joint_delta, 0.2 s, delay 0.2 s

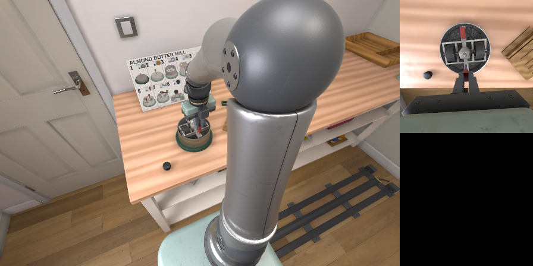R joints 3 6 -6 122 1 52 -13, 419 -56 127, 0 0 -100, 8 -100 0, 9. Torso joints 470. Camera 3 120 628, 58 -25 -77, -40 -92 0

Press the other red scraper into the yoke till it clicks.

R503509500509508481492491
